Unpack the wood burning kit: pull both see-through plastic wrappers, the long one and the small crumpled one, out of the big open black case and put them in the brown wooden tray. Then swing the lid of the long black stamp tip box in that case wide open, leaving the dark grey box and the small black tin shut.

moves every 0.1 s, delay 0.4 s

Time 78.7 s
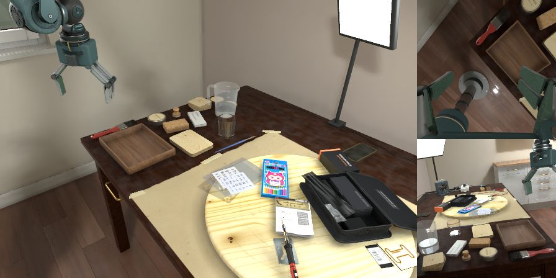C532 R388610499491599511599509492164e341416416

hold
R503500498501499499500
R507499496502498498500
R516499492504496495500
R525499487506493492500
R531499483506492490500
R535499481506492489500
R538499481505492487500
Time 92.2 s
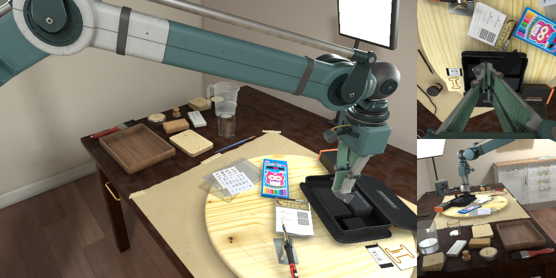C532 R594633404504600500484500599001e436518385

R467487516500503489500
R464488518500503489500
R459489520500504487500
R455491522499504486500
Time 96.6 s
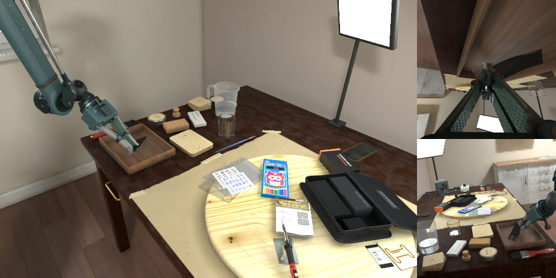C532 R423661493568566468543500590001e347480461

R500500499
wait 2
R500500500500501500540
R500500500500501500540
R500500500500500500540
R500500500500500500540
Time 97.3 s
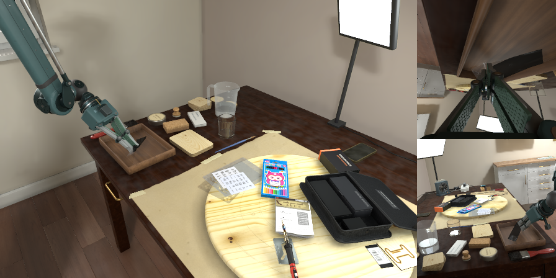C532 R423661492568566468543500590001e347479460

R500500500500500500535
hold
hold
R500496500501499500500
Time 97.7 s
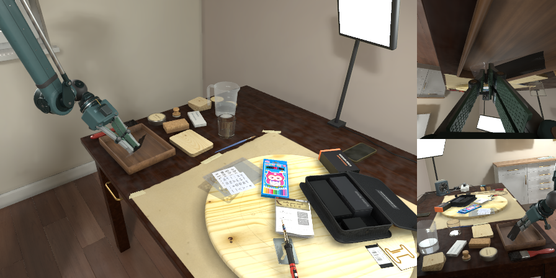C532 R423661492568566468543500590030e347479460

R500489499503497499500
R504478496503496497500
R511468494501496495500
R521465490499495496500
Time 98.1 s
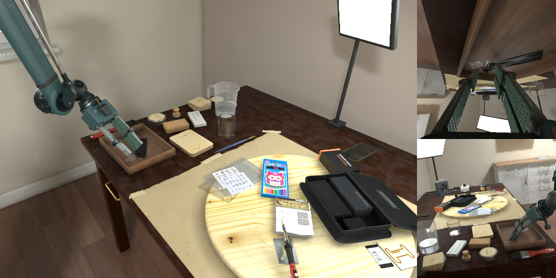C532 R423660492568566468542500591045e347479460

R530466486498495497500
R537470483498496498500
R541475483498496498500
R544479481497496498500
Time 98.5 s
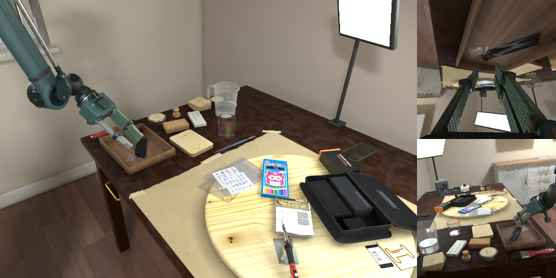C532 R428648490573564474537496593045e344470449

R544482480497496498540
R545485480498496498540
R546487480498496497540
R547488480497496497540
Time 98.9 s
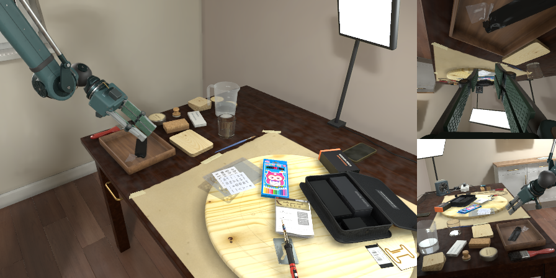C532 R445637482574563475532500595045e348463434

R547490479497496498540
R547492479498496498540
R547494479498496497540
R547495479498496497540
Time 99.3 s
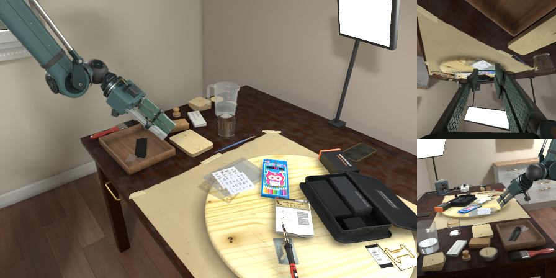C532 R466631473575562477527503596060e354460425

R548495479498496497523
R548496479498496497500
R548498479498496498500
R547499479499496498500
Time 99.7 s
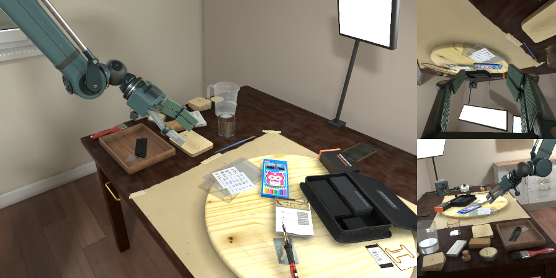C532 R486628464576561480522505597134e362461419

R547499479499496497500
R548500478499496498500
R548501478499496501500
R548502478500496505500
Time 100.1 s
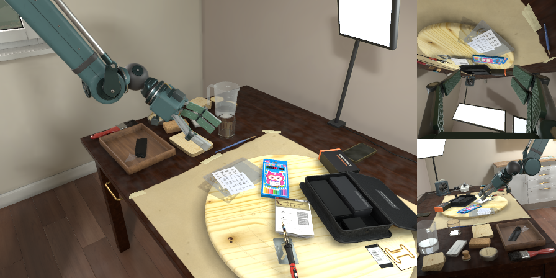C532 R507626454578560483516507598136e371463414

R549502479501496509500
R550502478502496512500
R550503478502495514500
R550504478502495515500
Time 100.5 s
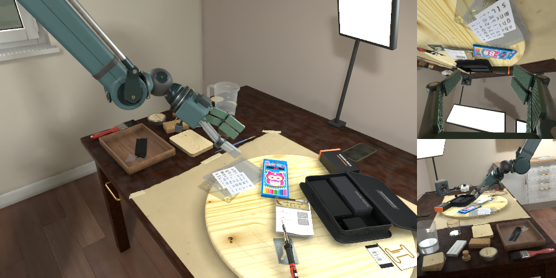C532 R528627445577563487510508599136e380466407

R550506479502495515500
R550508479502495515500
R550510479502496515500
R548513479501496515500
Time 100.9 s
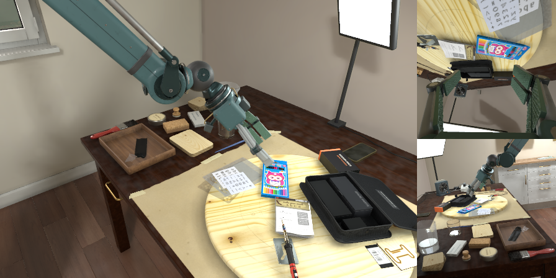C532 R550628435562578493502507600136e391470399

R545515481501496514500
R541517483501496513500
R535518486500496512500
R531520488500497511500
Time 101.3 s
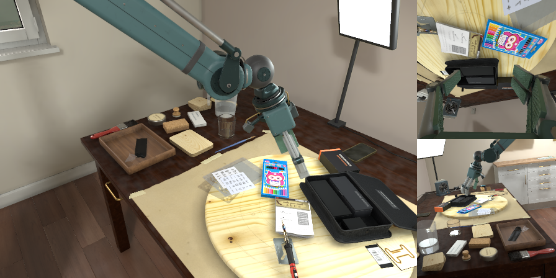C532 R572632426540592498494504600136e409484394

R525521490500497511500
R519521493500497512500
R513519496499497511500
R507516498499498508500
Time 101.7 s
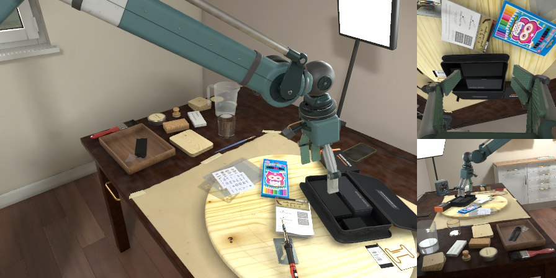C532 R588640419519598501488502599136e428506392

R503510499499499505500
R501504500
hold
hold
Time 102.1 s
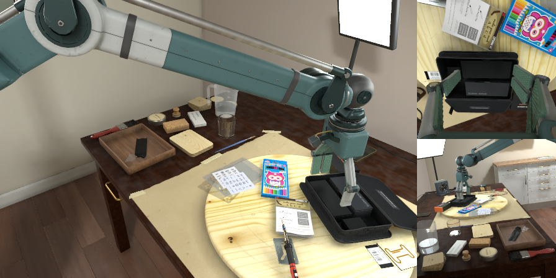C532 R594648417501600500484500599136e440528391

hold
R500505500
R500510501
R500512501
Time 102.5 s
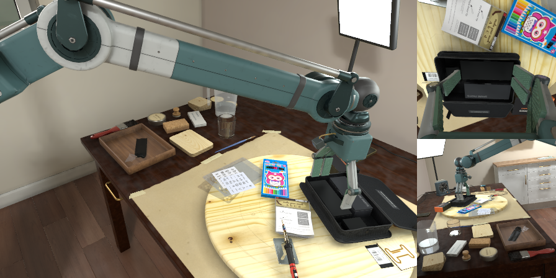C532 R594649417500600500483500599136e442531392

R500510500
R501510500
R500508500
R500505496
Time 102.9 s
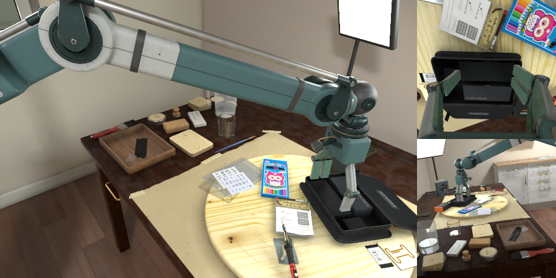C532 R594653417500600500483500599136e442532392

R501503493
R502503491
R502503491500500500528
R501503493
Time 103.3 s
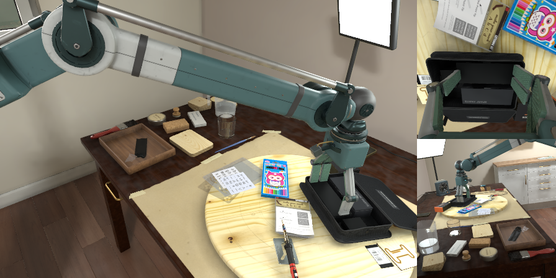C532 R594656417500600500483500599136e443533391

hold
hold
hold
R500499500
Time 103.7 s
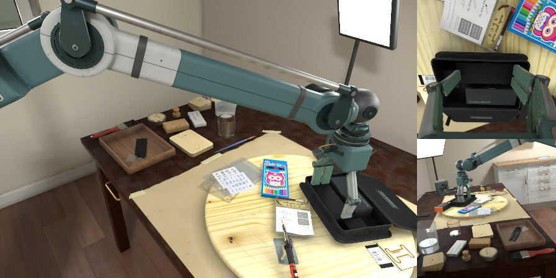C532 R595656414500600500483500599136e443533390

hold
hold
hold
R500501500500500498500
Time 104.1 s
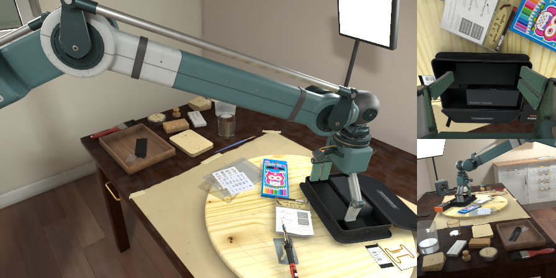C532 R595656413500600500483500599164e443534390

R500501500501500496500
R500501500501500493500
R501502500501500492500
R500504501501499494500
R501506500501499497500
